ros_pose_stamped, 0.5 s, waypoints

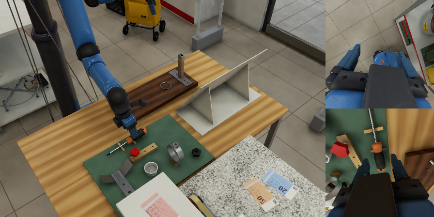R 282 -638 81, 14 8 -99, -49 87 0, 56. L 484 216 183, 26 0 -97, -12 -99 -3, 94. Base. Camera 316 -1479 1073, 9 69 -72, 99 -14 -1
right_pose: {position: {x: 0.2821, y: -0.6384, z: 0.0809}, orientation: {x: -0.252, y: 0.964, z: 0.021, w: 0.078}}
right_gripper: {position: 0.0558}
left_pose: {position: {x: 0.4841, y: 0.2156, z: 0.1833}, orientation: {x: -0.990, y: 0.060, z: -0.129, w: 0.008}}
left_gripper: {position: 0.0940}
base: {forward: 0.0000, left: 0.0000, turn_left: 0.000}

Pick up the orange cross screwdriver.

right_pose: {position: {x: 0.2793, y: -0.6418, z: 0.0702}, orientation: {x: -0.252, y: 0.964, z: 0.019, w: 0.076}}
left_pose: {position: {x: 0.4846, y: 0.2157, z: 0.1830}, orientation: {x: -0.990, y: 0.060, z: -0.129, w: 0.008}}
base: {forward: -0.0001, left: 0.0000, turn_left: 0.000}
